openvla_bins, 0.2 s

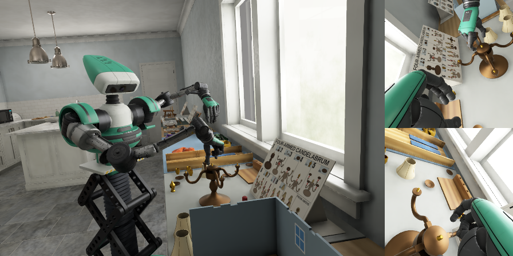R 93 151 1142, 10 96 25, 53 -27 81, 40, tips 15 9 117, 15 85 118, 6 43 74, -10 39 64, -22 39 57. L 101 -42 1400, 8 98 16, -46 -11 88, 28, tips 15 -25 125, 23 -68 125, 6 -68 125, -10 -40 66, -22 -39 60. Base. Camera 538, -8 -98 -16

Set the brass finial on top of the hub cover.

121 119 119 128 134 129 108 128 128 128 128 128 128 128 128 128 128 129 129 128 128 129 115 146 123 131 157 132 79 128 129 128 128 128 128 128 128 128 128 128 128 128 128 128 128 128 128
